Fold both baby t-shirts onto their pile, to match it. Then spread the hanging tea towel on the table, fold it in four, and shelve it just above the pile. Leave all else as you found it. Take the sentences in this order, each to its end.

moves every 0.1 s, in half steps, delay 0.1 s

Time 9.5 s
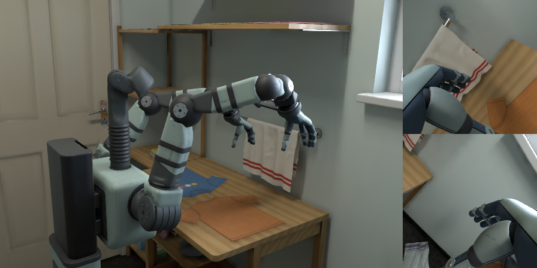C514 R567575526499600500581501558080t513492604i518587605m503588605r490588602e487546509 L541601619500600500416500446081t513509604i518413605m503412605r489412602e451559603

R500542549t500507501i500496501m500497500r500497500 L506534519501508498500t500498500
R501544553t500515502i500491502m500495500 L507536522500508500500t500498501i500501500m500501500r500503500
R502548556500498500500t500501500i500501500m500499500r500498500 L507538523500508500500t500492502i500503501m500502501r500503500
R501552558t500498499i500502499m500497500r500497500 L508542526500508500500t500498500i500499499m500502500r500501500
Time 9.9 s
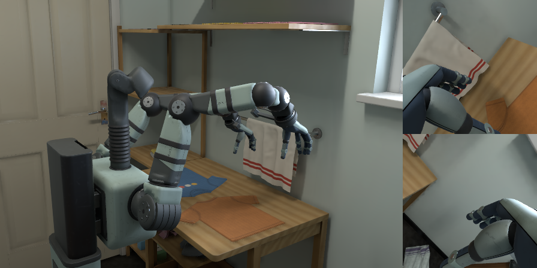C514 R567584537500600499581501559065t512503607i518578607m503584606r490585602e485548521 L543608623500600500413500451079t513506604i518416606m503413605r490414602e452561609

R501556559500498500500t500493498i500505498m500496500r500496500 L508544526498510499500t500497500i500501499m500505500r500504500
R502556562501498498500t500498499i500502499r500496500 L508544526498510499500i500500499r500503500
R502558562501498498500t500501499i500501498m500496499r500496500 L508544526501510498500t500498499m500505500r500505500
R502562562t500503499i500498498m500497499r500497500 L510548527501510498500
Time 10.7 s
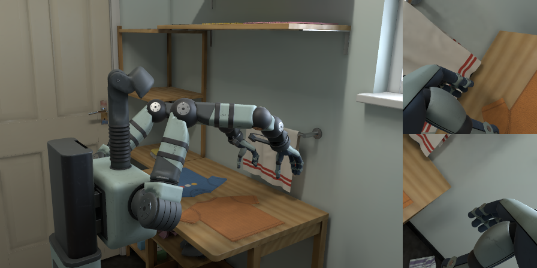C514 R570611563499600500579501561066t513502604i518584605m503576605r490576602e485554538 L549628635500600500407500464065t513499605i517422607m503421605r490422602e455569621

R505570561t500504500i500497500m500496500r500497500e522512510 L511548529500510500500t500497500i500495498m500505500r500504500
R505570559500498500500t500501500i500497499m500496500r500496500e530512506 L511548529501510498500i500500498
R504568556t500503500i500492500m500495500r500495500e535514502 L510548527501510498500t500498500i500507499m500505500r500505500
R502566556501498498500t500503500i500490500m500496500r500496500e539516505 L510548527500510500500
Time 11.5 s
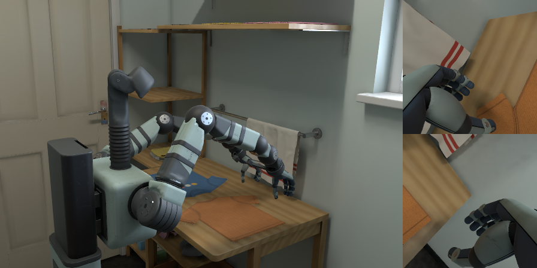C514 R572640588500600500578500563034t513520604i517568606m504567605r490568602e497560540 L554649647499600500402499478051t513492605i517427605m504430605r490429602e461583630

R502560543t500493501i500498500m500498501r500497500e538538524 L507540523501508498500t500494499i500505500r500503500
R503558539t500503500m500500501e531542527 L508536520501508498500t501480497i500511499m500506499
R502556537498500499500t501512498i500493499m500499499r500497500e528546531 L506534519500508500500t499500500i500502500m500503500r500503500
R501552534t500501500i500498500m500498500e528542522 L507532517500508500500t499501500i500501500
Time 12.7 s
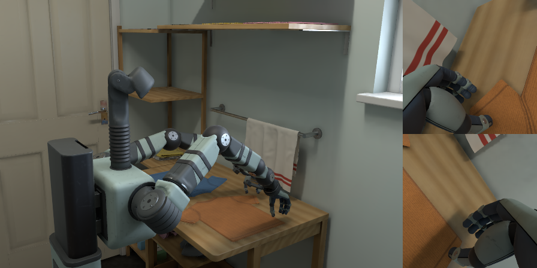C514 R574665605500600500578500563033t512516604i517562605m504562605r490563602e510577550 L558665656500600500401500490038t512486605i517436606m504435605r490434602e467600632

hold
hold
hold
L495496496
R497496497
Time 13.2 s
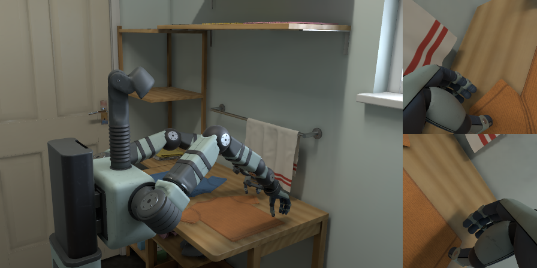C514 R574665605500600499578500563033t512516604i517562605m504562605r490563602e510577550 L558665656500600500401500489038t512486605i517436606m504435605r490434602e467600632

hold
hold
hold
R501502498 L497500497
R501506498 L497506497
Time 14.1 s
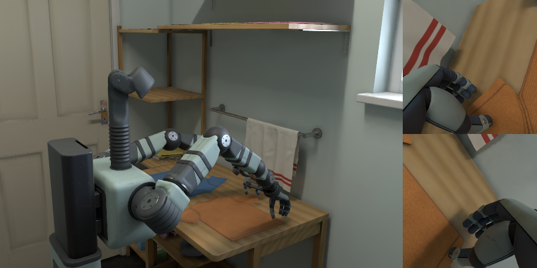C514 R574667605500600499578501563033t512516604i517562605m504562605r490563602e510578551 L558667656500600500401500489038t512486605i517436606m504435605r490434602e467601633

R500510500 L496510499
R498510499 L498510499
R499510497 L498510499
R499510497 L497510497
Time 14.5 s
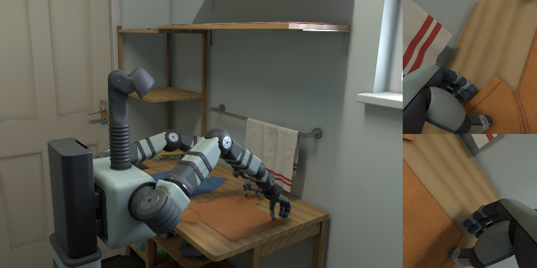C514 R574669605500600500578500563033t512516604i517562605m504562605r490563602e511580551 L558669656500600500401500489038t512486605i517436606m504435605r490434602e467602633

R500510500503498499500 L497510497
R500510500 L497510497
R501512498500500500500 L498510499
R501512498 L498510499
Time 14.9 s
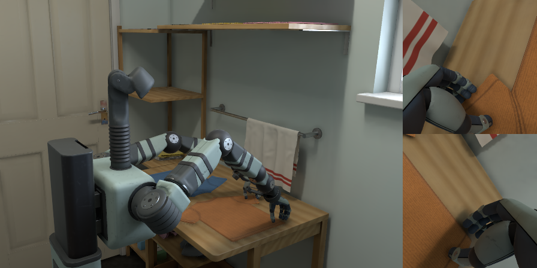C514 R574672605500600501577499564033t512516604i517562605m504562605r490563602e512581551 L558672656500600500401500489038t512486605i517436606m504435605r490434602e468604633

R498510499 L496510499
R498498499 L496498499
Rt500501500 Li501499499m500499500
hold
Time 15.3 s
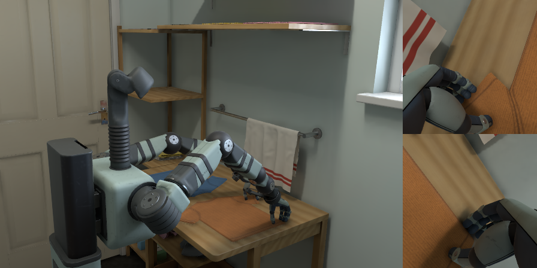C514 R575673605500600500577500563033t512516604i517562605m504562605r490563602e512582552 L558673656501600500401501489038t512486605i517436606m504436605r490434602e468604633

hold
Rt501501500 L497498497
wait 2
R498502499 L497500497
L496502499m499500500
R496504499 L498504499i500500501
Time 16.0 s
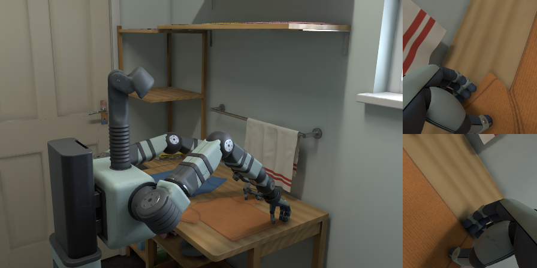C514 R575673605500600500577500563033t513516604i517562605m504562605r490563602e512582552 L558673656500600500401500489039t512486605i518435605m504435605r490434602e468604633

L498506499
R499506497 L496506499
L496508499
Li499500500
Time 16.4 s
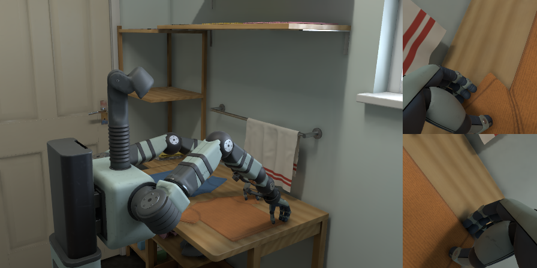C514 R575673605500600500577500563032t512517604i517562605m504562605r490563602e512582552 L558673656501600500401501489038t512486605i518436606m503436605r490434602e468605633

R498508499r500499500 Lt500499500i499501500
Rt500502500r500496500 Lt500497499i500502499r500504500
R497508497t501510498i500495499m500497499r500494500 L494508498t501490499i500506499m501502500r500507500
R495508496t502522495i500489498m500494499 L492508497t502479496i500512498m501506499
Rt504533488i500482495m500490497 L492506497t503469490i500518496m501510498
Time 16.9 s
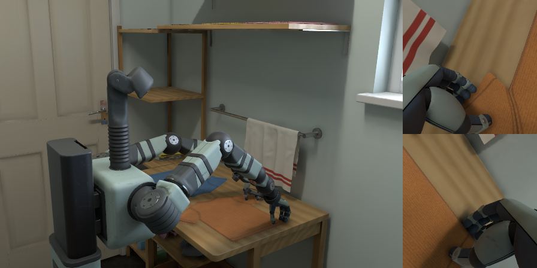C514 R575673605500600500577500563031t512518604i517561605m504562605r490560602e513583552 L558673656501600500401501489035t512484604i517437605m503436605r490437602e468605633

R497506497t504533485i500481494m500489497r500497500 L492506497t504467485i500520494m500512497r500504500
R495502496t502519491i500487496m500491498r500495500 L492506499t502480491i500514496m500509498r500506500
R493502496t501512494i499490497r500495500 L490504499t501491497i499510498m500505500r500507500
R495504496t500507498i499491498m500496500r500495500 L491506497t500498500i499508499m500503501
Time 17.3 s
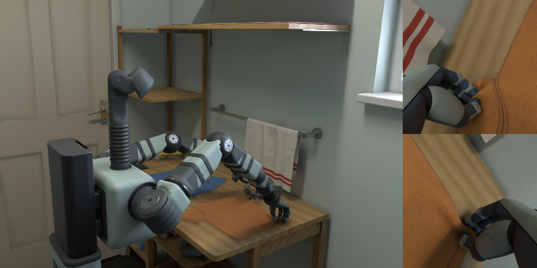C514 R574674605500600500577500563000t515539599i518551603m504552603r490555602e512582552 L557674656501600500401501489002t514461599i518448603m504446603r490444602e467604634

R495506496t500505498i499492498r500496500 Lt500498500m500503500r500505500
R496506494t500502500i500493499r500496500 L492508499t500501501i500506499m500503500r500504500
R494508494m500497500 L490508499t500502501i500504499m500502500r500504500
Rt500501500i500494499m500498500r500498500 L490508499t500502501
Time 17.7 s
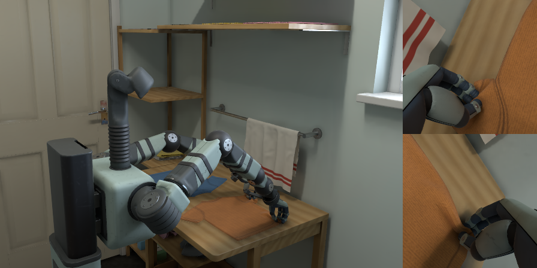C514 R574674604501600501577499563000t514539600i518551604m503551604r490550602e512582552 L557673655501600500401501489002t514463601i518450604m504448604r490450602e466603634

R494508494t500508497i499490497m500496499r500498500 L491508497t500496499i500506498m500502499
R494508494 Lt500494498i500507498m500503499
R492508493t501516492i499485494m500493497 L492508499t502484493i499511496m500505498
Rt502517491r500499500 L490508499t503478488i499516493m500508497r500501500
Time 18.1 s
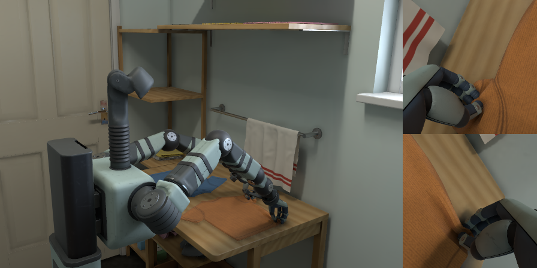C514 R573674604501600501577499563000t514538601i517551605m503550604r490547602e512581552 L556673655501600500401501489002t514465601i518451604m504449604r490452602e466602635

R494508494t503524485i500479491m501490496 Lt504473483i499520491m500509496
R494508494t504525484r500499500 L491508497t504473482m501509496
R494508494i500478490 L491508497t504472482i498521490m501510496r500501500
Rt504526483i502477489m500490495r500498500 Lr500502500
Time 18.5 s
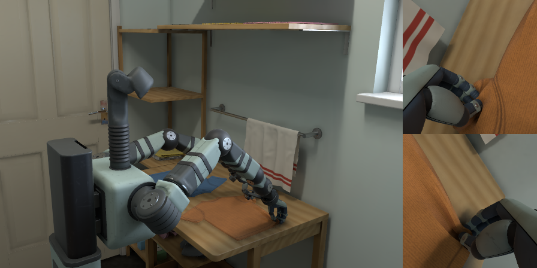C514 R572674604501600501577499563000t513539600i515551605m504548604r490546602e511581552 L555673655501600500401501489000t513463601i517451604m503451603r490453602e465601636

R496508494t504526483 L494508500i500522489
Ri500476489m500489495 L494508500t505472482i500523489m500510496r500502500
hold
Rr500499500 Lm500511495
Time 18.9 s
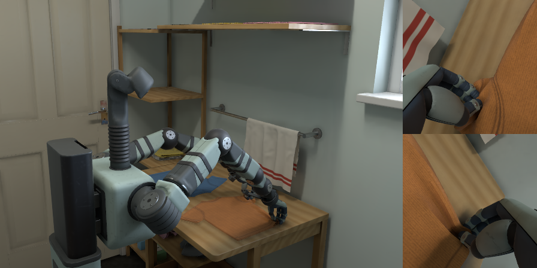C514 R572674603501600501577499563000t514540601i516552605m502547604r490545602e511580551 L554673655501600500401501489000t514463601i518451605m504451604r490455602e464601636

Rt504527482 Lt504471481i499524489r500501500
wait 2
R497506497i500475488 L496504501500498500500i499524488m501511495r500501500
R499504497500500500500 L497498501
R498502499501500498500 L498492499501496498500
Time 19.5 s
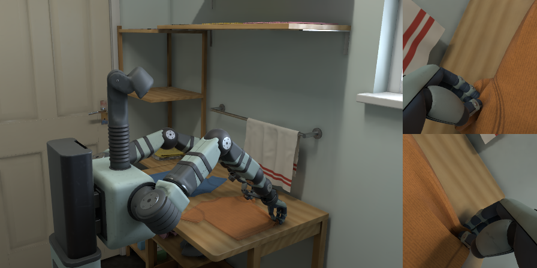C514 R572674603501600501577499563000t514540601i516552605m502547604r490544602e511580551 L554673655501600500401501489000t514463601i517451605m504452604r490457602e464600636

R498498499501500498500r500499500 L498486499501494498500t504470481
R498494499501500498500 L500482500501494496500
R500490500503500497500 L500478500501496496500i498524488
R500490500503500497500 L499476497501494496500t504470480r500501500
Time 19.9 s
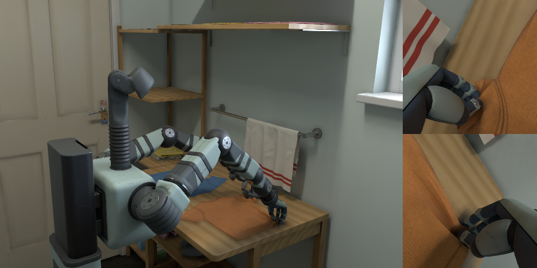C514 R572673603502600502577498563000t516540601i519551605m502546604r490543602e511580551 L554671656503600500401503485000t514462602i518451605m505452605r490457602e463598636

R501490498503500497500e506498494 L499476497501494496500i498525487m499512494
R499490497503500497500e510498489 L499476497502494494500
R499488497504500495500e508496488 L497476497502492494500
R498488499504500493500e502496494 L495474496503488492500m502511495
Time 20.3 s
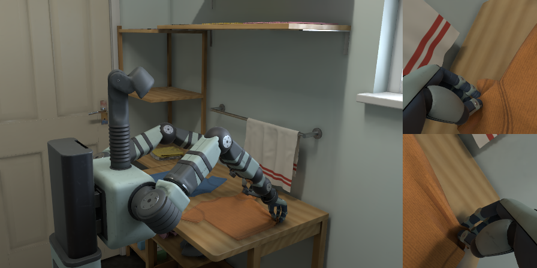C514 R573671603504600504577494563000t516540601i519552605m502546604r490543602e511578550 L555666655506600501402506482000t514462602i518451606m502453604r490458602e462595636

R496486499505502491500 L490472492503486491500t504470480i498526487
R495488496508502490500 L480470485504482489500t504471480r500501500
R493486496508502488500 L472466478505480487500
R494486494510502489500 L464466471507480486500m501508496
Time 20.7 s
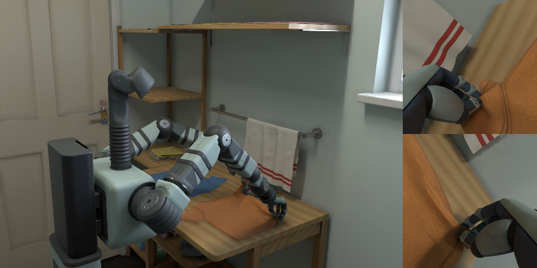C514 R573669603509599507577488562000t516540601i519552605m502546604r490543602e510576549 L554662654511599504404512473000t514461601i518451606m503457603r490458602e458589637

R492488493510502489500e503494492 L456470468507478486500t504470480i498527486
R492492493511502487500m502491495e508496490 L456476468505478485500
R491494495509502486500e504498493 L458484469505478485500r500501500
R490496492508504488500 L459496471508480488500i498528486
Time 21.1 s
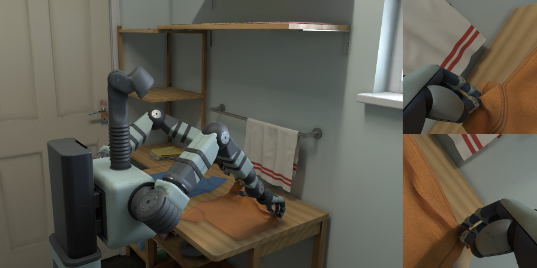C514 R571667603519597515577476559000t516541601i519552605m502546604r490543602e509574548 L545655648522597511413525458000t514460601i518450606m502458603r490459602e451580638

R490500492508504488500 L461502472510482489500
R488502492508504488500 L464508471508484488500i498529486
R486504491508504488500e506506502 L463512472508484490500t504471480m503508496
R486502491508504488500e511508498 L464514475510484491500
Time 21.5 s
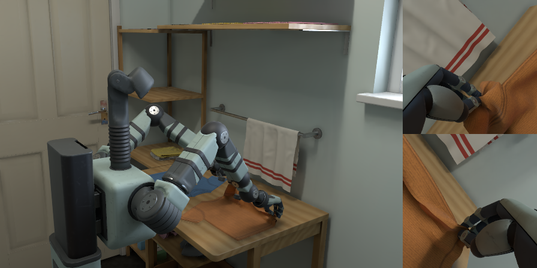C514 R570667601528594520576465555000t516541601i519552605m503546604r490543602e508574548 L537655642529594520422535448000t514459601i518450607m502458603r490460602e451576635

R486502491508504488500e511508499 L467516474510484491500i497529485
R488502492508502490500m501490495 L470518475508484490500
R488504492508502490500 L474516478508486490500e539522471
R489504494505502491500 L477516481507488492500e538522471
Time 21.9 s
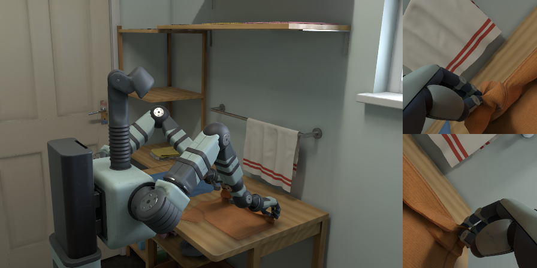C514 R568667600536590525574456551000t516541601i519552605m503546604r490543602e510575548 L530658638533590529431544442000t517459602i519450607m506456604r490460602e457577628

R489504494504500493500i497474488 L478516484506490494500e537516460
R491502495504500493500 L479516487506492494500e535512453
R494504494504500493500e513512498 L481518487506492496500e533514452
R493504496504500495500t503527482e522514493 L483518488506494496500e530516455
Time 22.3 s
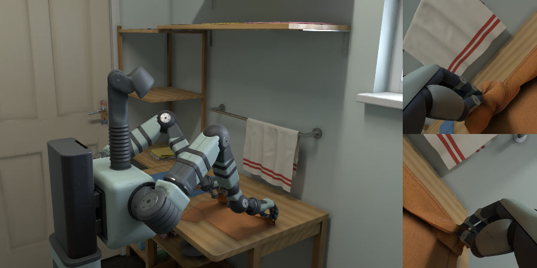C514 R566668599541587528572450549000t516541601i518551606m503546604r490543602e509576550 L526662635535586536438550439000t517459602i520450607m507456604r490460602e465580620

R493506496504500495500e522514493 L486518491506494496500e529520457
R492504497502500494500r500499500e513514500 L488516492504494495500e526520460
R494504498502500494500i498473487m501490495 L488514492504494495500e524522462
R495504496503500497500t503528481 L488514492503494497500e519518462
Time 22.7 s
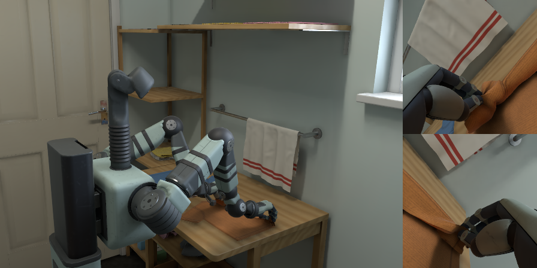C514 R565669598545584530570446547000t516541601i518552606m503546604r490543602e513579548 L523666633536584540443554439000t517459602i520450607m507456604r490460602e471583611

R494502498503500497500 L491512495503494497500e515516467
R496500499m502490495 L494506498
hold
Rr500499500
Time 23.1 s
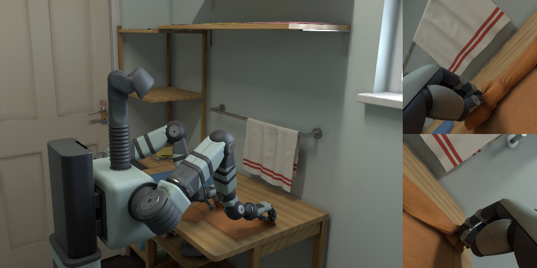C514 R565670598547583532568444546000t515541601i518552606m502545605r490542602e514580549 L522668632537582543446557438000t517459602i520450607m507456604r490460602e474587604

Rm502489494
L498496499
R500498500 L504490501500502500500e496488501
R502496501 L507482504499504502500e489478502
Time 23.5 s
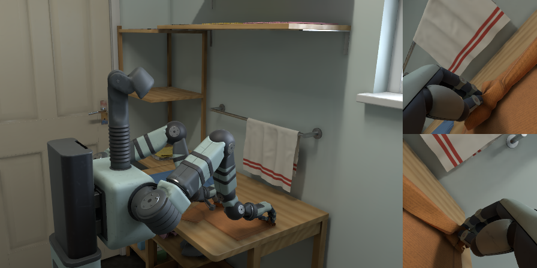C514 R565670598547583532568444546000t516541601i518552606m504546605r490541602e514580549 L522668632537582543446557438000t517459602i520450607m507456604r490460602e474586604

R502496501 L512476508499504502500e483472511
R501496503501500498500 L513474511497504501500
R501494503 L516474514497504501500
R501496503 L520478515497506501500
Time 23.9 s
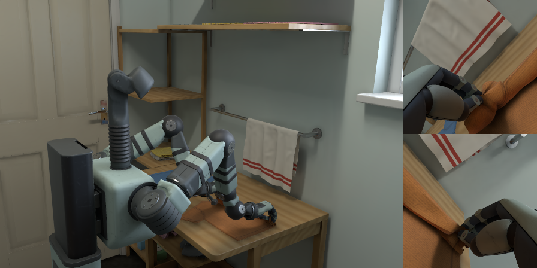C514 R566669598547582532568443546000t516541601i518552606m504546605r490541602e514580549 L525663634537583541444555439000t517459602i520450607m507456604r490460602e471581606

R501496503 L526486517
R501496503 L531490521
R502496501 L534494524
R502496501501500498500 L533494526
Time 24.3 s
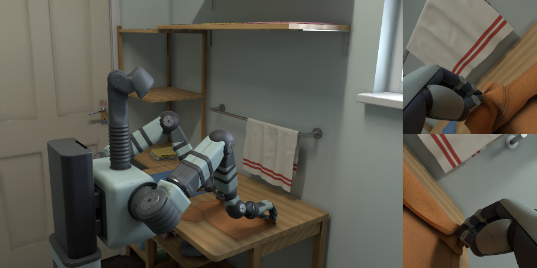C514 R566669599547582532568443546000t516541601i518552606m504546605r490541602e513580549 L531660638537584540442555440000t517459602i520450607m507456604r490460602e468578610

L524496517
L510500508501500498500
L497508497501498496500
R498500499 L490512492503496497500
